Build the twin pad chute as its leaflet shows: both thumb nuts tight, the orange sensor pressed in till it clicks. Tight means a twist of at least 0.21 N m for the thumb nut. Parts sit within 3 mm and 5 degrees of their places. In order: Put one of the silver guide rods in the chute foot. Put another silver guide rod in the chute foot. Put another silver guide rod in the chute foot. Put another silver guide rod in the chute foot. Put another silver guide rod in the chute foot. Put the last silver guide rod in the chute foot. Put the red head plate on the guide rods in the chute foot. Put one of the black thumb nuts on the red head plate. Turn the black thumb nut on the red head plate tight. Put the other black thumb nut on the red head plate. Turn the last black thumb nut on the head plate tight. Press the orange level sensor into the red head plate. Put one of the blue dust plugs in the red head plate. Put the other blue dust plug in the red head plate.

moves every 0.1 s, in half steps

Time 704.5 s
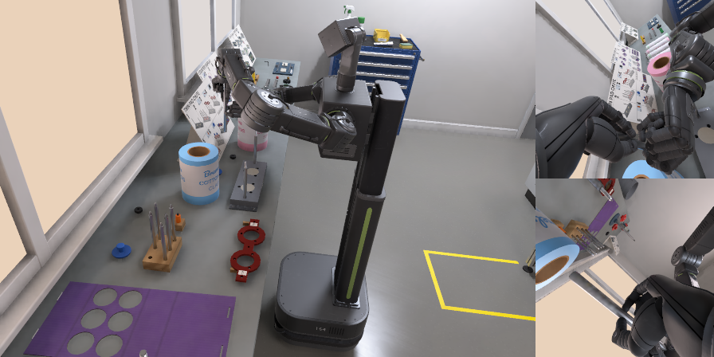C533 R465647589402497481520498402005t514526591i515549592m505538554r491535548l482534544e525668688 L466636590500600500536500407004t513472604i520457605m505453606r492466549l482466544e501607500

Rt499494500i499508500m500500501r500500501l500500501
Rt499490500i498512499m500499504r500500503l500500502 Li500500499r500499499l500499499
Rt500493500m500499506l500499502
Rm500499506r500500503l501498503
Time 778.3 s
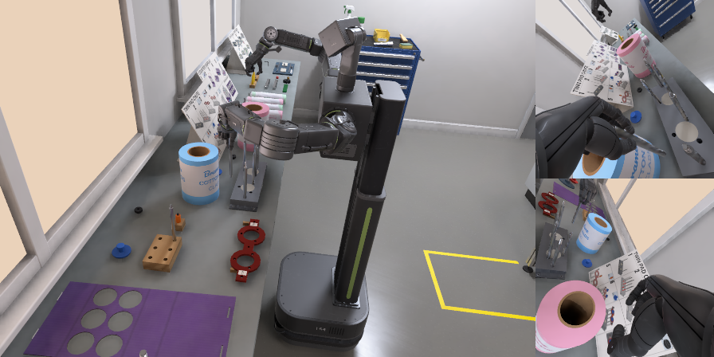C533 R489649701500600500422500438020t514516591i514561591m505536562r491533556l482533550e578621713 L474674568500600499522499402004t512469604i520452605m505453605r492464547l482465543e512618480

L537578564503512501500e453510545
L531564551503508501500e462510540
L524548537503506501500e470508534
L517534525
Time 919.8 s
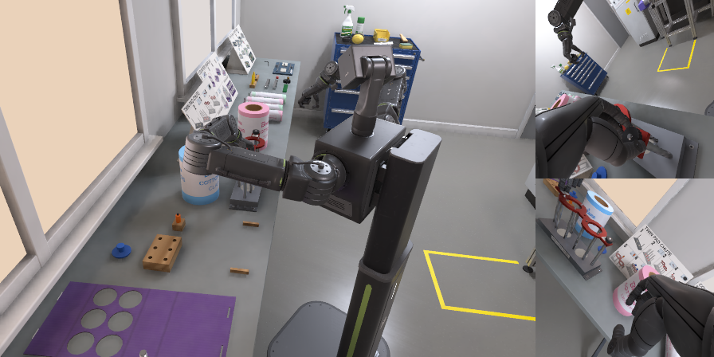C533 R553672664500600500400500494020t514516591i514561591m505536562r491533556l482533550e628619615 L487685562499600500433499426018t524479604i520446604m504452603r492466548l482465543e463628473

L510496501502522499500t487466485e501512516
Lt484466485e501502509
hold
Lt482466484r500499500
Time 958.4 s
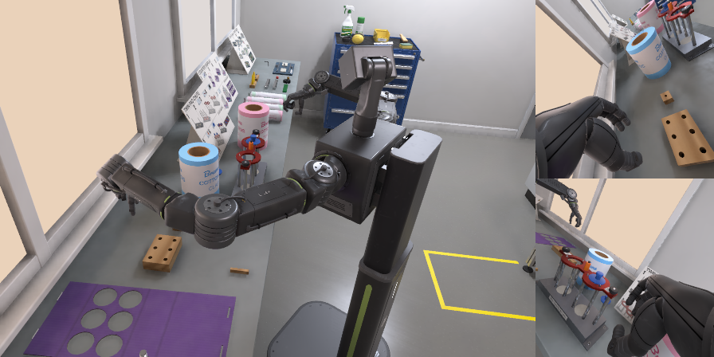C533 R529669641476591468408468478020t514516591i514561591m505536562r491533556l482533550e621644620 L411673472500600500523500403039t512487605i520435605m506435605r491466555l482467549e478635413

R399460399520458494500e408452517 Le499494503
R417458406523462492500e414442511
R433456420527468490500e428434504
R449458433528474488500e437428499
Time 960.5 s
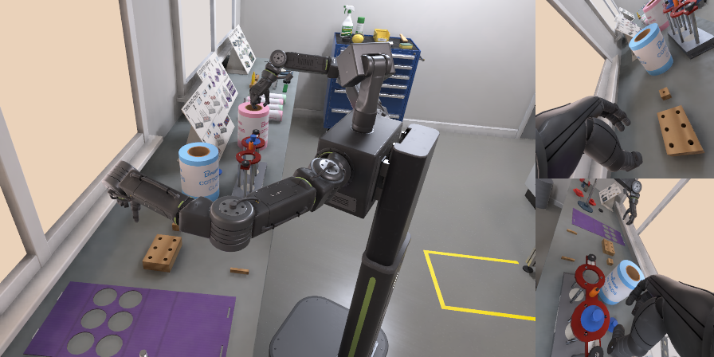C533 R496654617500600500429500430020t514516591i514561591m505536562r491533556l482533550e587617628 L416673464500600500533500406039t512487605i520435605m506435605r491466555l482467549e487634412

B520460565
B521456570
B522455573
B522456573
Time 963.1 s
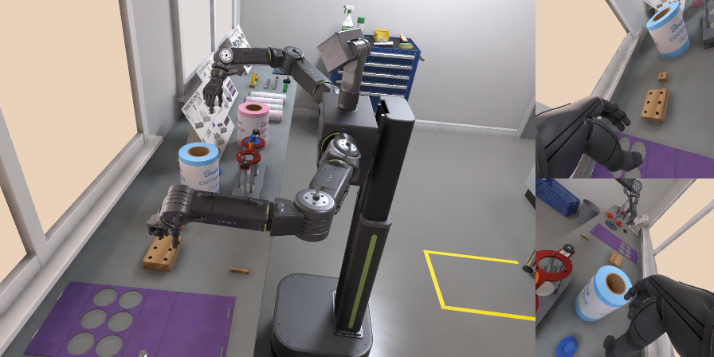C533 R454654612500600500464500407054t514501604i516582605m504552596r491533556l482533550e530617660 L443673439500600500569500428039t512487605i520435605m506435605r491466555l482467549e532634422

Rt499490500i504507500m501531509
Rt498496499i502503500m501519501
hold
hold
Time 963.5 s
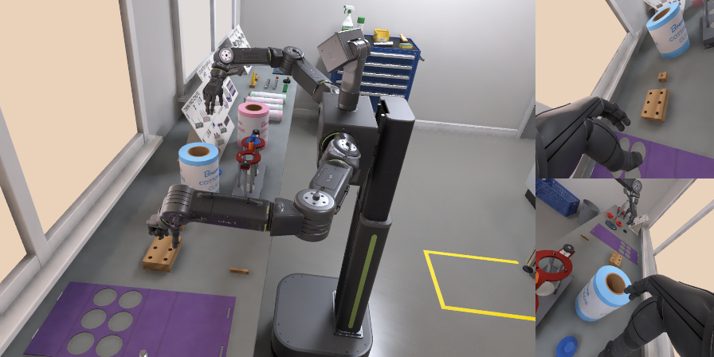C533 R454654612500600500464500407081t513490603i520589604m505588606r491533556l482533550e530617660 L443673439500600500569500428039t512487605i520435605m506435605r491466555l482467549e532634422

R503508501t500506501i500498500m500498499
R501522502t500511501i500494500m500492499
R501546504t500515501i500489500m500489500
R499570506t500512500m500488500
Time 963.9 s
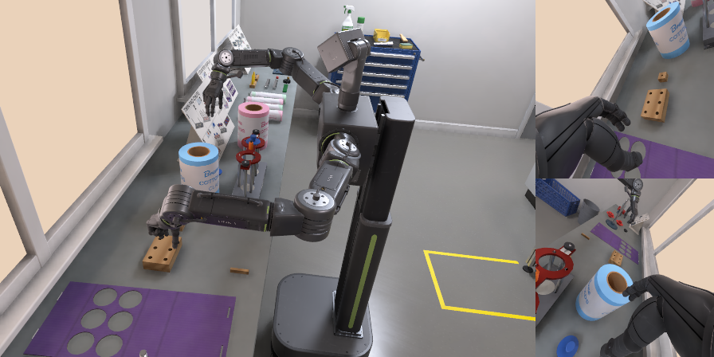C533 R454658612500600500464500407069t513500605i520580606m505582605r491533556l482533550e529618660 L443673439500600500569500428039t512487605i520435605m506435605r491466555l482467549e532634422

R497598507t500511500i500490500m500488501e494536506
R496622508t500506500i500488500m500488500e488544503
R496640508t500504500i500494500m500493500e487550502
R496648508t501512499m500498499r500500499e486558500
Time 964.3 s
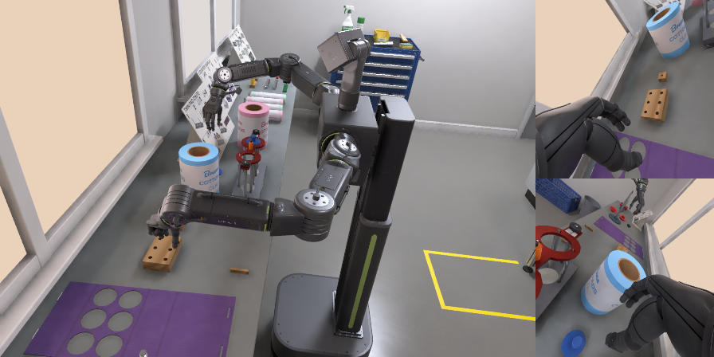C533 R453677613501600500464500407045t513510605i520568605m505568605r491533556l482533550e528625661 L443673439500600500569500428039t512487605i520435605m506435605r491466555l482467549e532634422

R496648508t500502500i500498500m500498500r500501500e480562494
R496642508t500505500i500496500m500496500e480562492
R497624507t501515497i499488499m500488498r500500498l501500498e478556488
R499604506t500501500i500499500m500499500r500499500l501500500e482548488
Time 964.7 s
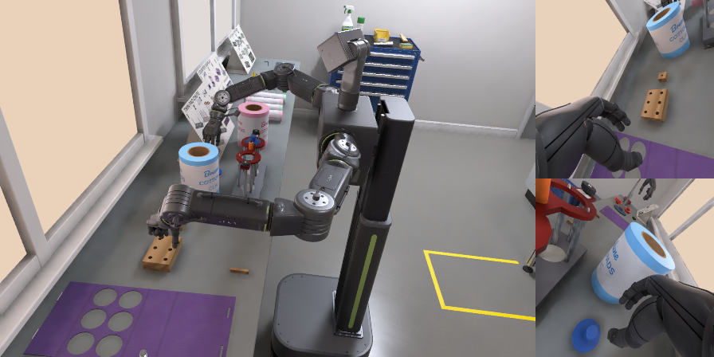C533 R452701614501600500464500407033t513518604i519564605m505564605r491534555l482533550e525636660 L443673439500600500569500428039t512487605i520435605m506435605r491466555l482467549e532634422

R499574503499500503500t500495500m500502500
R499548503m500505501r500500501l500500501
R499524503
hold
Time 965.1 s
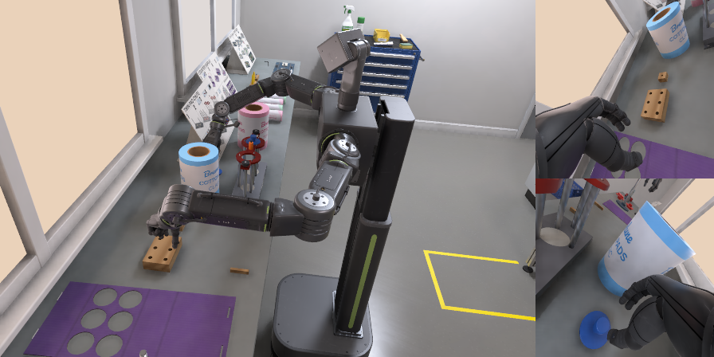C533 R452712614500600500464500407039t513514604i520565605m505565605r492533555l482533550e523641659 L443673439500600500569500428039t512487605i520435605m506435605r491466555l482467549e532634422

hold
hold
R504508502
R507522503
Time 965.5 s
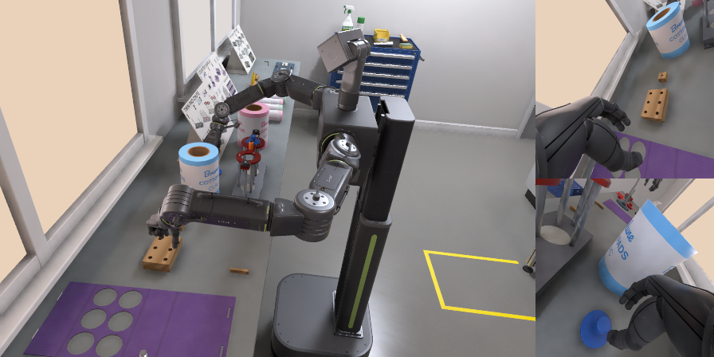C533 R452713615500600500464500407039t513513604i520565605m505565605r492534555l482533550e523641659 L443673439500600500569500428039t512487605i520435605m506435605r491466555l482467549e532634422

R507542503
R505556504
R504556502
R504544502
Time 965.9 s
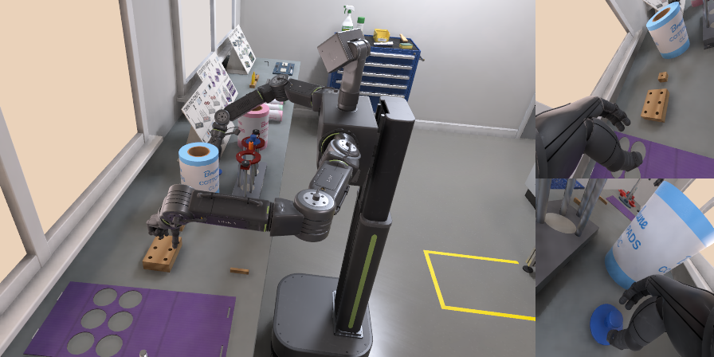C533 R452722615500600500464500407039t513513604i520565605m505565605r492534555l482533550e522646658 L443673439500600500569500428039t512487605i520435605m506435605r491466555l482467549e532634422

R503524501
R503510501
hold
Rt500503500i500497500m500497500
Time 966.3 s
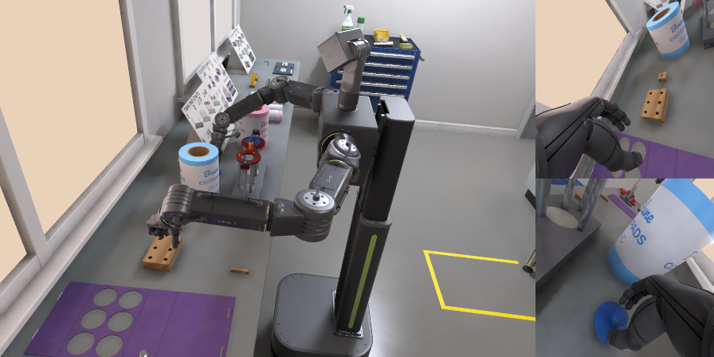C533 R452724615500600500464500407039t513514604i520565605m505565605r492534555l482533550e522648657 L443673439500600500569500428039t512487605i520435605m506435605r491466555l482467549e532634422

Rt500509500i500492500m500492500
Rt500512500i500488500m500488500
Rt500506500i500493500m500494500
Rt500504499i500497499m500498499r500500499
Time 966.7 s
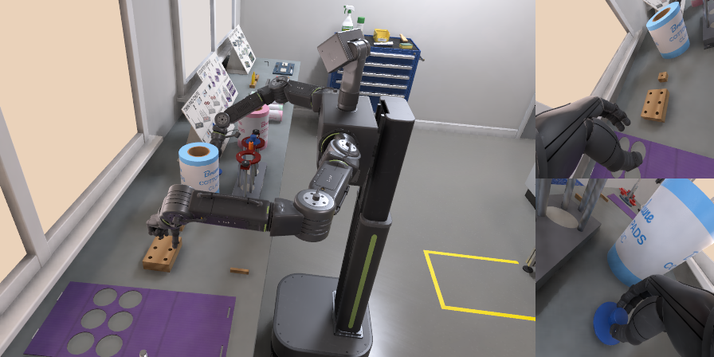C533 R452724615500600500464500407022t513521605i520556606m505556606r492534555l482533550e522648657 L443673439500600500569500428039t512487605i520435605m506435605r491466555l482467549e532634422

Rt501508498i500497499m500497499r500500498l500500498
Rt501511497i500496499m500496498r500500497l501500498
hold
Rt501511497i499494498m500494498r500500498l501500498
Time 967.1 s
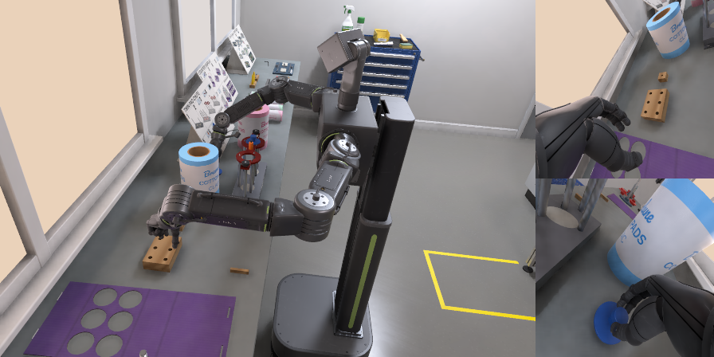C533 R452724615500600500464500407020t513524604i520556605m505557605r492533553l483533548e522648657 L443673439500600500569500428039t512487605i520435605m506435605r491466555l482467549e532634422

Rr500500498
Rr500500498l500500498
Rt500506499i499496499m500496499r500500498l500500498
Rr500500498
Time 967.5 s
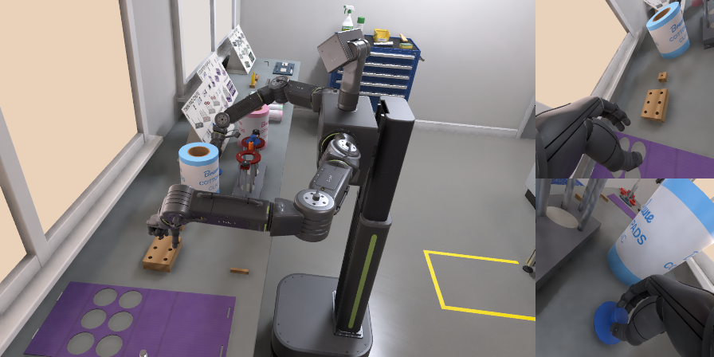C533 R452724615500600500464500407020t513523604i520556605m505556605r492533550l482533545e522648657 L443673439500600500569500428039t512487605i520435605m506435605r491466555l482467549e532634422

R501494502t500507499r500500498l500501498
R501488502r500501498e496488498
R503474501
R503458501
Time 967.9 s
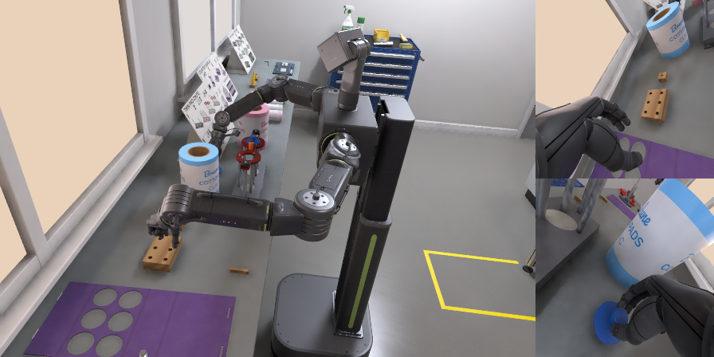C533 R452722615500600500464500407021t513523605i520556605m505556605r492534548l482534544e522646657 L443673439500600500569500428039t512487605i520435605m506435605r491466555l482467549e532634422

R506438498
R510418493500498500500
R519400485500494500500
R528384477500490500500t501509498r500501499l500501499e519442514
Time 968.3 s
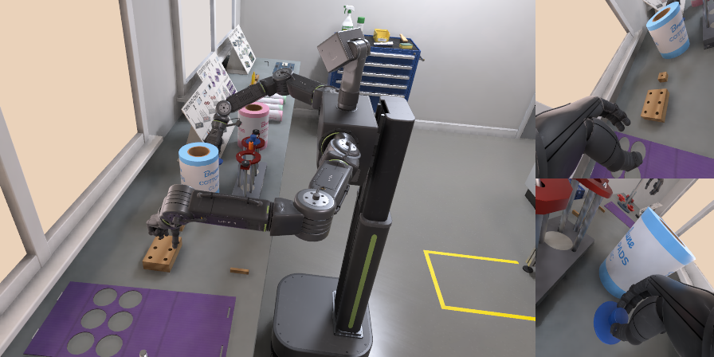C533 R454708613499600500465500406020t513523605i520556605m505556605r492534548l482534544e525640660 L443673439500600500569500428039t512487605i520435605m506435605r491466555l482467549e532634422

R535370470500488500500t501511497m500495498e520436513
R541362464499488498500t501512497i500495499e525438512
R546358460499486498500r499501499e522440507
R549360458499484498500t501511497e519446504
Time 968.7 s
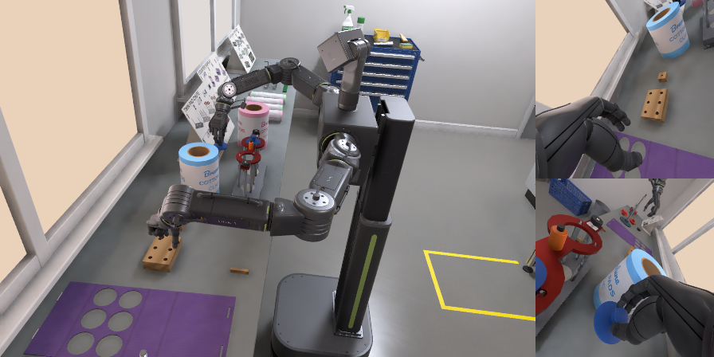C533 R460685607499600500472500404020t513523604i520556605m506556605r491535547l482535543e529629663 L443673439500600500569500428039t512487605i520435605m506435605r491466555l482467549e532634422

R558374450499480498500e517450501
R569396438499476498500
R581426427501472497500
R590456419501470497500
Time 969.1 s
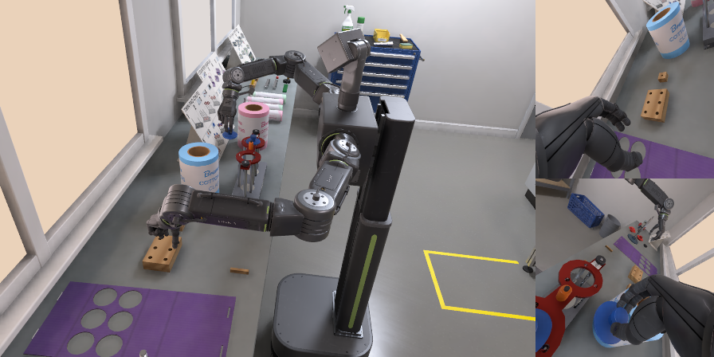C533 R472668596499600500486500401020t513524604i520556605m506556605r491536547l482535543e533622663 L443673439500600500569500428039t512487605i520435605m506435605r491466555l482467549e532634422

R590480419499468498500
R584496423499470498500e489488491
R572506435499476498500e486492490
R560514446499482498500e486492490
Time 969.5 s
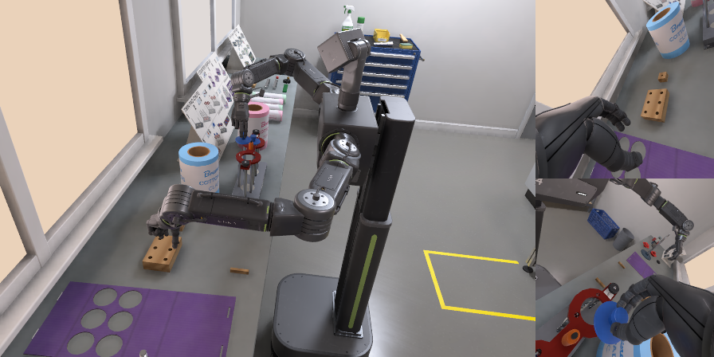C533 R485667583500600501502501400020t513524604i520556605m506556605r491536547l482535543e532619662 L443673439500600500569500428039t512487605i520435605m506435605r491466555l482467549e531634422

R546518460
R531518475497494499500
R520512487t502509497i499496499r500501500
R511506495t502507498i499497499m499496499
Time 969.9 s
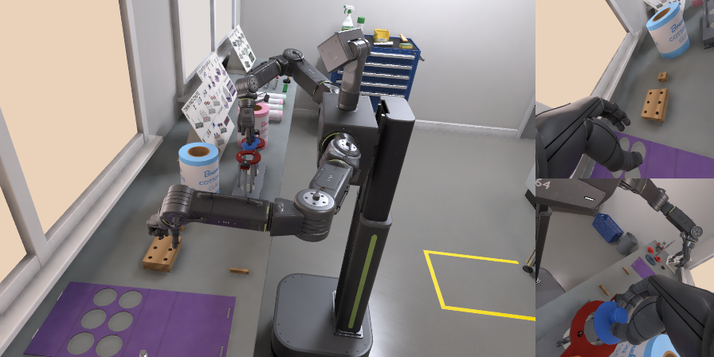C533 R490670579500600500506500400020t513523604i520556605m506556605r491536547l482535543e530619661 L443673439500600500569500428039t512487605i520435605m506435605r491466555l482467549e532634422

R504500499500498500500
hold
Rt500507498
hold
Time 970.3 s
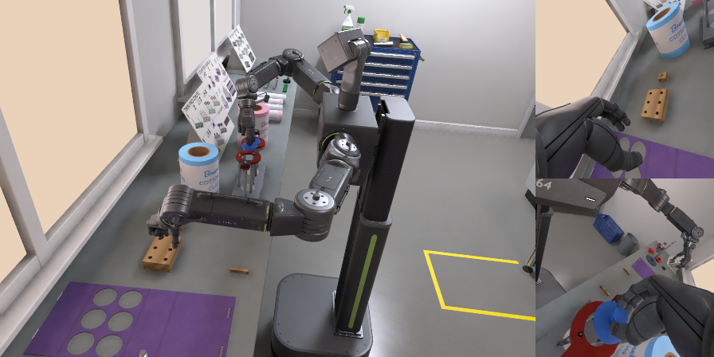C533 R490670578500600500507500400020t514523604i520556605m505556605r491536547l482535543e530619661 L443673439500600500569500428039t512487605i520435605m506435605r491466555l482467549e532634422

hold
hold
hold
R502500503
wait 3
R501504502
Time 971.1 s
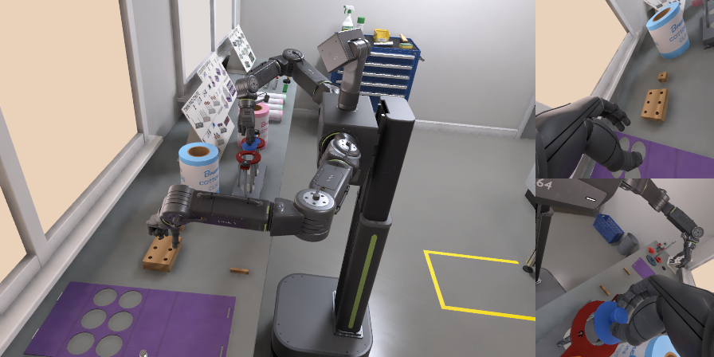C533 R490670579500600500507500400020t514523604i520556605m505556605r491536547l482535543e530619661 L443673439500600500569500428039t512487605i520435605m506435605r491466555l482467549e532634422

R500510500
R500522500t499507499
R499530498
R500530500
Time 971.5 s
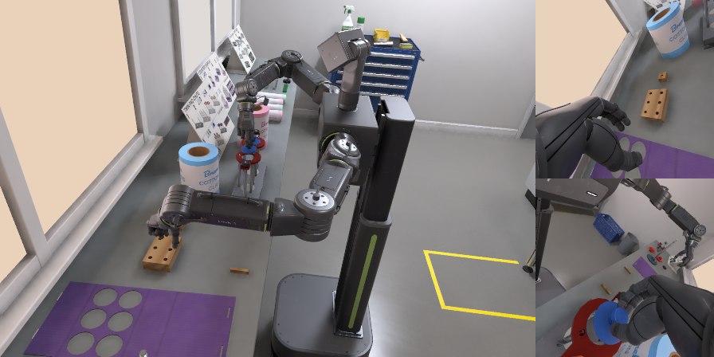C533 R489674578500600500507500400021t513523604i520556605m505556605r491536547l482535543e529621661 L443673439500600500569500428039t512487605i520435605m506435605r491466555l482467549e532634422

R500522500
R501512502
hold
hold
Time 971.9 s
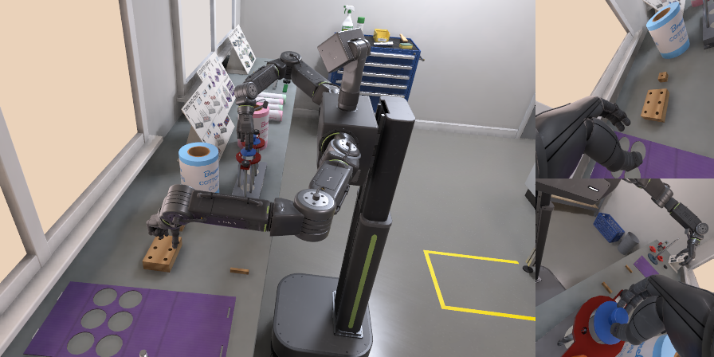C533 R489676578500600500507500400020t513523604i520556605m505556605r491536547l482535543e529622661 L443673439500600500569500428039t512487605i520435605m506435605r491466555l482467549e532634422

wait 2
R503500501
R503504501501500502500
R504508499
R504510499
R504512502
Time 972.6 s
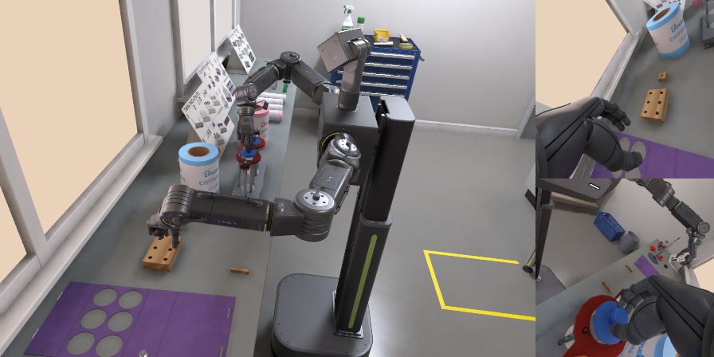C533 R489678578499600501507501400020t513523604i520556605m505556605r491536547l482535543e528622660 L443673439500600500569500428039t512487605i520435605m506435605r491466555l482467549e532634422

R504512502
R502514503
R501512502
R503512501e495500496
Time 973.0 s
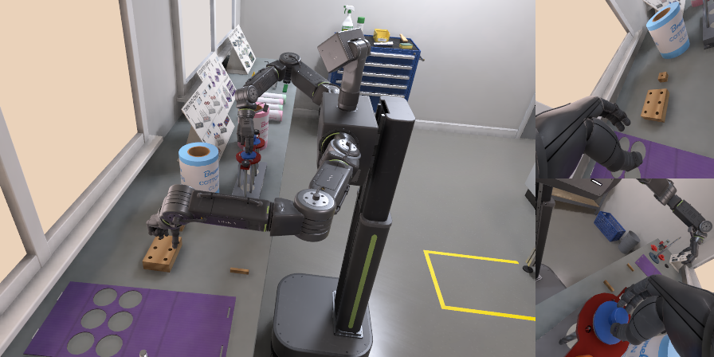C533 R489680578499600501507501400020t513523604i520556605m505556605r491536547l482535543e528623661 L443673439500600500569500428039t512487605i520435605m506435605r491466555l482467549e532634422

R503508501e499494498
Re498496497
hold
Rt500508498
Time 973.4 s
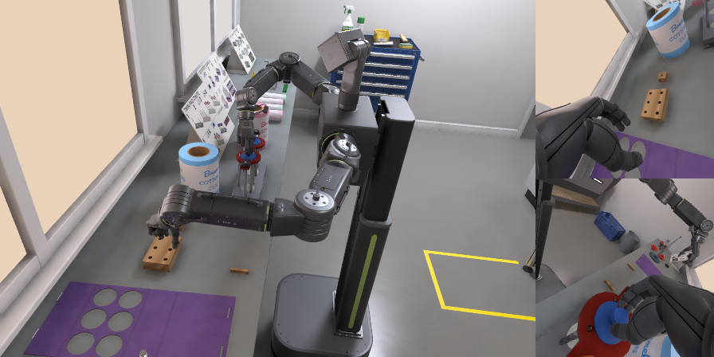C533 R490681578499600501507501400020t513523604i520556605m505556605r491536547l482535543e528623660 L443673439500600500569500428039t512487605i520435605m506435605r491466555l482467549e532634422

hold
hold
Rt500504499i500499500m500498499
Rt500499500i500499500m500499500
